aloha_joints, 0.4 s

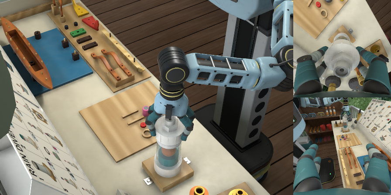R joints -29 56 54 117 -47 93 -148, 335 -316 333, 20 89 -41, 97 -23 -2, 112, tips 19 -66 131, 19 66 131, -19 66 131, -19 -66 131. L joints 65 50 -54 84 -108 104 162, 531 325 190, 0 0 -100, -71 70 0, 63, tips 19 39 131, 19 -40 131, -19 -40 131, -19 39 131. Torso joints 703. Base. Camera 1014 951 1080, -39 -60 -70, -84 55 0
[1.133, 0.879, -0.934, 1.465, -1.882, 1.819, 2.821, 0.57, 0.019, 0.039, 0.131, 0.019, -0.040, 0.131, -0.019, -0.040, 0.131, -0.019, 0.039, 0.131, -0.504, 0.972, 0.935, 2.040, -0.813, 1.622, -2.582, 1.00, 0.019, -0.066, 0.131, 0.019, 0.066, 0.131, -0.019, 0.066, 0.131, -0.019, -0.066, 0.131, 0.703, 0.000, 0.000, 0.000]

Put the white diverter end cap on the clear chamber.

[1.115, 0.880, -0.940, 1.461, -1.889, 1.796, 2.816, 0.43, 0.019, 0.023, 0.129, 0.019, -0.012, 0.126, -0.019, -0.014, 0.127, -0.019, 0.014, 0.127, -0.504, 0.973, 0.934, 2.040, -0.813, 1.620, -2.581, 1.00, 0.019, -0.066, 0.131, 0.019, 0.066, 0.131, -0.019, 0.066, 0.131, -0.019, -0.066, 0.131, 0.703, 0.000, 0.000, 0.000]
